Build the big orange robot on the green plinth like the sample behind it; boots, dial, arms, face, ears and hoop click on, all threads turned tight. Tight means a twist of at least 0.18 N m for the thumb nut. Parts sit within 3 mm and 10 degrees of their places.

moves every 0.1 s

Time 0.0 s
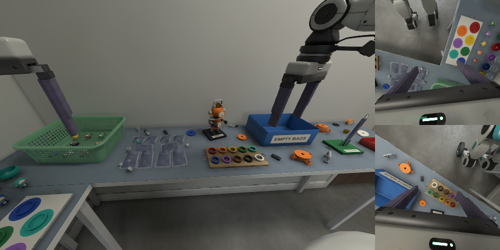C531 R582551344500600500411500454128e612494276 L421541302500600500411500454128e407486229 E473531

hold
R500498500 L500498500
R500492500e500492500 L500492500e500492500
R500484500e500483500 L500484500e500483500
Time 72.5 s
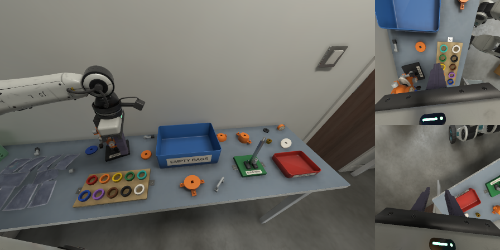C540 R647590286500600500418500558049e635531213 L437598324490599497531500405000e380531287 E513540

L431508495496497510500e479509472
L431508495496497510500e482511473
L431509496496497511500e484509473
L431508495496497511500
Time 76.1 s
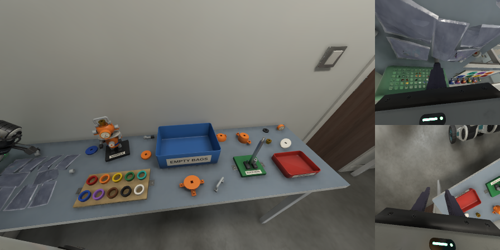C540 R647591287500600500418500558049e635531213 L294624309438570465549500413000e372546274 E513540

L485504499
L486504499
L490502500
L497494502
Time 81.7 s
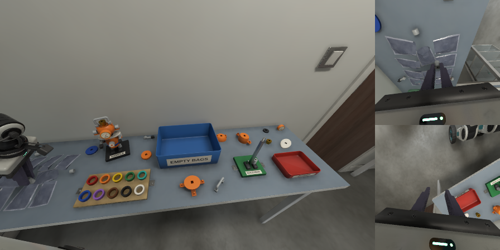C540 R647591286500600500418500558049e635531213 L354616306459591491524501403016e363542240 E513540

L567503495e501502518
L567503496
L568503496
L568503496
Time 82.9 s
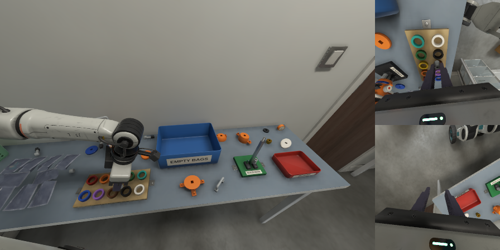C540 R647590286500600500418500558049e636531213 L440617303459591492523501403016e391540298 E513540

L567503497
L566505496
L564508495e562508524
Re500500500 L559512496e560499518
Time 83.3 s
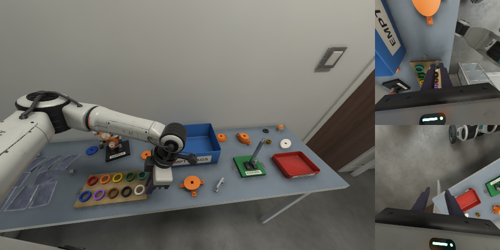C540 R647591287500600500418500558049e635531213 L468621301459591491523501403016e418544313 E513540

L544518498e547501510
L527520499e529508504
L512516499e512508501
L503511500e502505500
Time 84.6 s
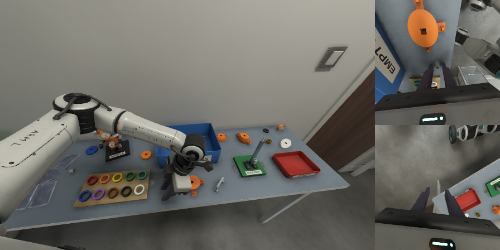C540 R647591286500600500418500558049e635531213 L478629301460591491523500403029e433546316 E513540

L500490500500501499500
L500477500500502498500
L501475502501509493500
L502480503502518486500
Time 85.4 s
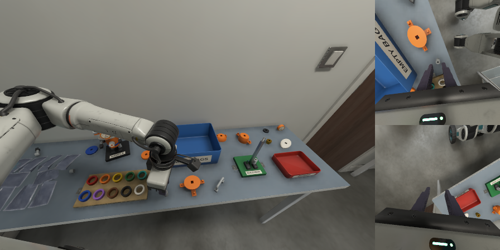C540 R647591286500600500418500558049e635531213 L479618302493600501480500402029e410540310 E513540

L503501499493525481500
L502502498492526481500
L502502497490525482500
L502501496489524484500
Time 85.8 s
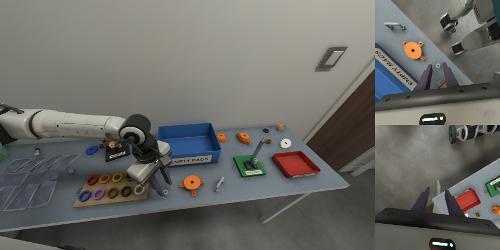C540 R647591286500600500418500558049e636531213 L480619301519597487445500416035e393544300 E513540

L501500496491520487500
L500500497493515491500
L500500498495509495500
hold
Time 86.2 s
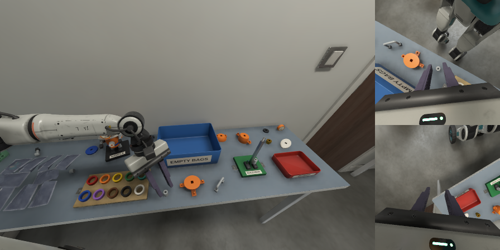C540 R647591286500600500418500558049e635531213 L481619300528591471428500431035e390547297 E513540

L500500500500501500500
hold
hold
L500508500
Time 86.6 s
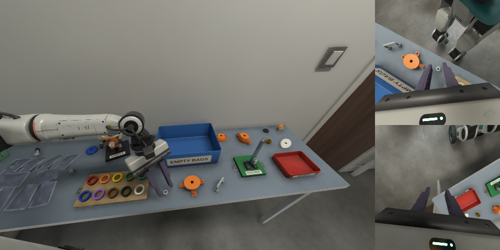C540 R647591286500600500418500558049e635531213 L481619300528591470427500432035e391547297 E513540

L500519500e503503502
L500524500
L500521500500499500500
L500514500
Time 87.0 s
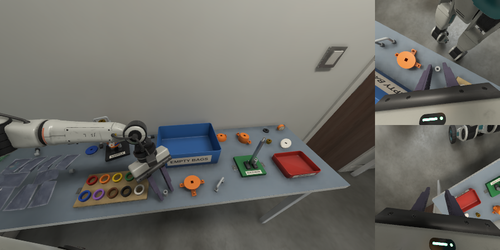C540 R647590286500600500418500558049e635531213 L481628300528591470428500431035e392549298 E513540

L500506500
hold
L500499500500500500472
hold
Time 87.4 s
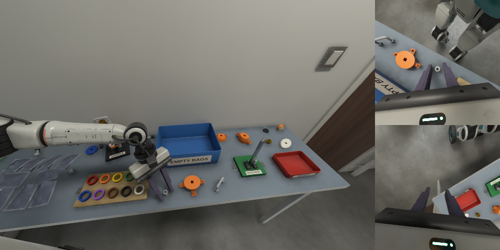C540 R647590286500600500418500558049e635531213 L481629300528591470428500431035e392550298 E513540

hold
L500500500
hold
hold
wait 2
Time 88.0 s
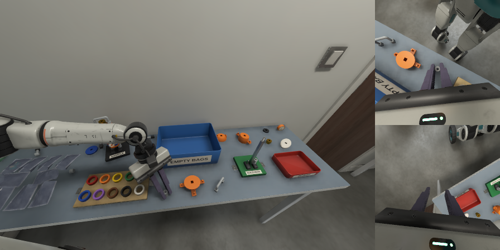C540 R647590286500600500418500558049e635531213 L481629300528591470428500431016e392550298 E513540

L501489501
L506477502500498500500
L521472507500493500500
L537474513500489500500
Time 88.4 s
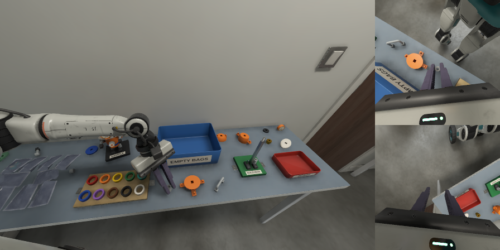C540 R647590286500600500418500558049e636531213 L487619302530591473433500426016e393547300 E513540

L546479517500486500500
L550483518500484500500
L551488519500483499500e538493520
L551490520500483499500
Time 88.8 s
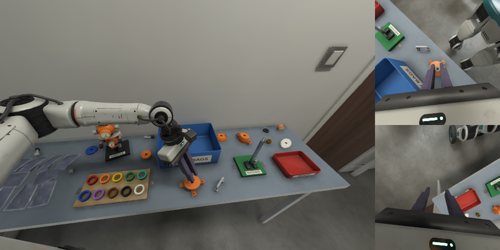C540 R647590286500600500418500558049e635530213 L509612310536591480452499412016e409545309 E513540

L551492520501483499500
L551492519501483499500
L551493519501483500500
L551494520501483500500
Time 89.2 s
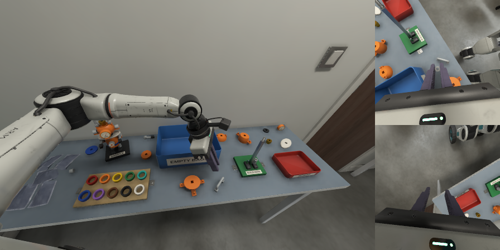C540 R647590286500600500418500558049e635531213 L531609318539592489475499403016e428542315 E513540

L552494520501483499500
L551496521501482499500
L550499521501482499500
L548503519501484499500
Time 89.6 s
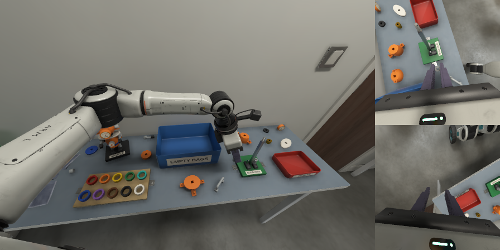C540 R647590286500600500418500558049e635531213 L553608327541591500501499400016e449541316 E513540

L538510515501488500500
L525514511501491500500
L511510507
L502504502
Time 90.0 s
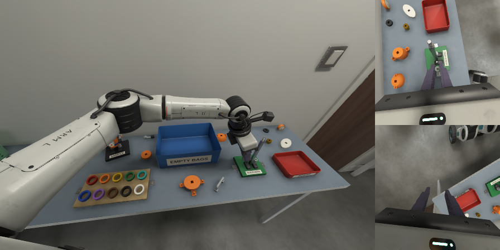C540 R647590286500600500418500558049e635531213 L562612331540591505512500401016e462543313 E513540

hold
hold
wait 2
L509502502
L518504503
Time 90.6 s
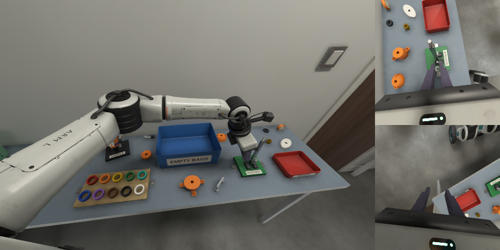C540 R647590286500600500418500558049e636531213 L564612331541591505512500401016e463544313 E513540

L518505502
L512504501
L505505501500500499500
L501506501
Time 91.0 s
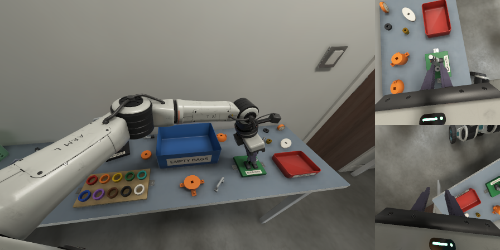C540 R647590286500600500418500558049e635531213 L569614332541591505512500401016e469545311 E513540

L500507501
L500507500
L500509499
L500512500
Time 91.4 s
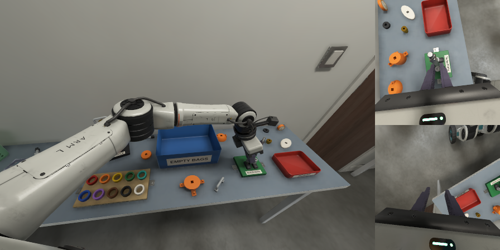C540 R647590286500600500418500558049e635531213 L569618332541591505512500401016e469547311 E513540

L500512500
L500509500
L500505500
hold
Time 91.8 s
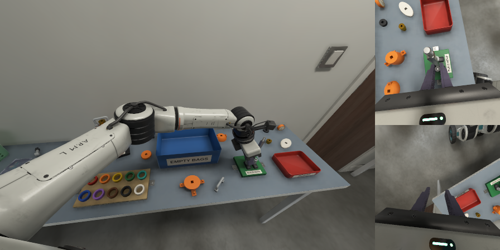C540 R647590286500600500418500558049e636531213 L569621332541591505512500401016e469549310 E513540

hold
L500502500500500501512
hold
L500502500500500500500
hold
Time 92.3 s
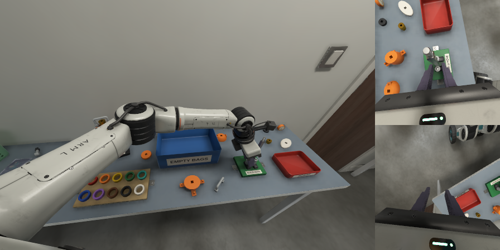C540 R647590286500600500418500558049e635531213 L569622332541591505512500401028e470549310 E513540

L499492500
L499479500
L491466502500498500500
L477459503500495500500
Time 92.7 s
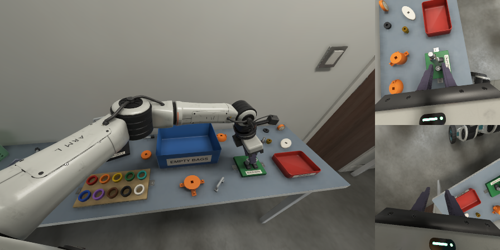C540 R647590286500600500418500558049e635531213 L567614332541591505513500401028e467545312 E513540

L461460506500492500500e458471512
L449468507499490500500e449475511
L441477508499488500500e442479507
L438484509499487500500e440484502
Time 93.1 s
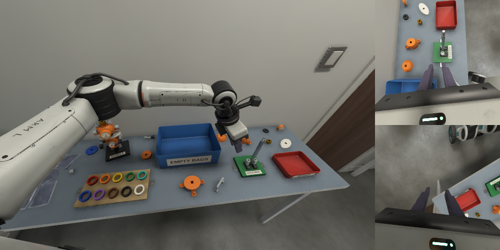C540 R647591287500600500418500558049e635531213 L547600335540591512527500404028e446534316 E513540

L436488509499487501500e441489497
L436490509499487501500
L435492509499487501540
L435493509499487501540
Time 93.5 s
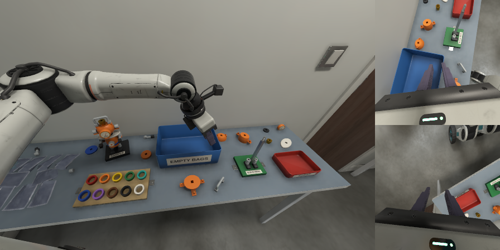C540 R647590286500600500418500558049e635530213 L520594339537591519546500411028e420530313 E513540

L435493509500487501540
L435492509500487501535
L435493509499487501500e453498473
L434494509499486501500e456500470
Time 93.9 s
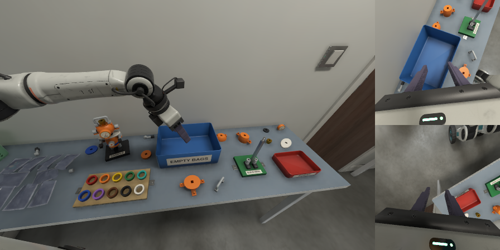C540 R647590286500600500418500558049e635531213 L491590343533591526562500422068e398530302 E513540

L435499509499486501500e458503467
L436507509499487501500
L441518508500488501500
L447533507500489501500
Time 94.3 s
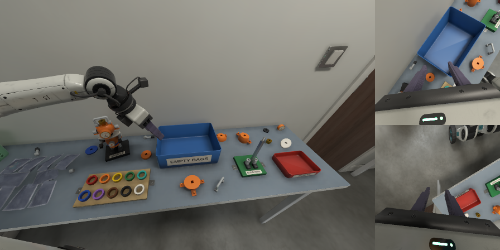C540 R647590286500600500418500558049e635531213 L464593346527591531576500435070e381533288 E513540

L458544506500492501500
L472551504500494500500
L485549502
L493538501
